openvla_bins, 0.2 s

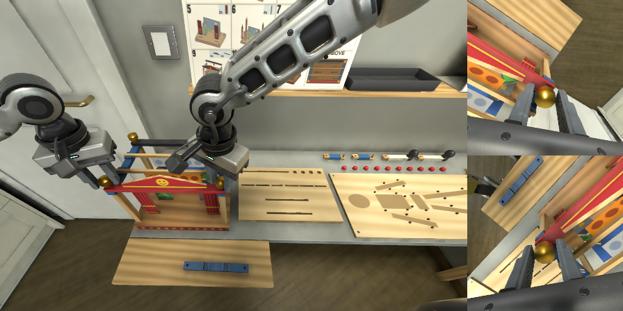R -30 62 418, 0 68 73, -84 -40 37, 32. L -299 59 420, 0 68 73, -94 24 -23, 32. Base. Head -7 47. Camera 593, 0 -68 -73

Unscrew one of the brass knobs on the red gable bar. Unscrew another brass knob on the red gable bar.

128 128 128 128 185 190 74 128 128 128 128 186 188 74 128 128 128 128 128
